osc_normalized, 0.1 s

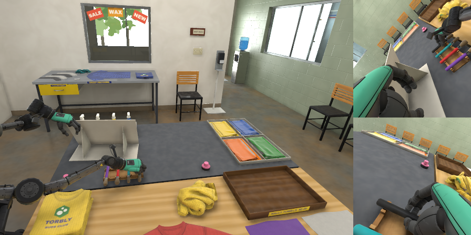R 827 -109 32, 33 26 -90, 93 -27 27, 10, tips 16 36 123, 24 61 125, 6 61 125, -10 41 58, -22 41 52. L 518 122 230, 23 9 -97, -94 27 -20, 38, tips 15 -20 125, 23 -74 125, 7 -73 125, -10 -40 66, -22 -39 60. Base. Camera 558 -1045 806, 43 80 -41, 89 -46 4

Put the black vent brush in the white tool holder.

[0.000, 0.000, 0.000, 0.000, 0.000, 0.000, 1.00, 0.000, 0.000, 0.000, 0.000, 0.000, 0.000, 0.000, 0.000, 0.000, 0.000, 0.000, 0.000, 0.000, 0.000, 0.000, 0.000, 0.000, 0.000, 0.000, 0.000, 0.000, 0.20, 0.000, 0.000, 0.000, 0.000, 0.000, 0.000, 0.000, 0.000, 0.000, 0.000, 0.000, 0.000, 0.000, 0.000, 0.000, 0.000, 0.000, 0.000]
